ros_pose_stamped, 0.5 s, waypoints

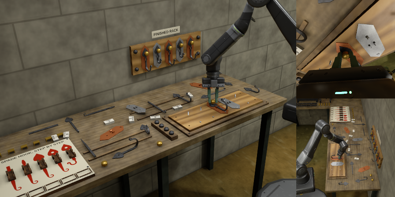R 484 245 850, -17 17 -97, -71 -70 0, 24. Base. Camera -402 1426 1572, 69 -58 -43, -66 -75 -5
pose: {position: {x: 0.4836, y: 0.2445, z: 0.8501}, orientation: {x: -0.916, y: 0.382, z: 0.115, w: 0.047}}
gripper: {position: 0.0240}
base: {forward: 0.0000, left: 0.0000, turn_left: 0.000}

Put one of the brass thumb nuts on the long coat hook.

pose: {position: {x: 0.4844, y: 0.2444, z: 0.8479}, orientation: {x: -0.916, y: 0.382, z: 0.111, w: 0.047}}
gripper: {position: 0.0390}
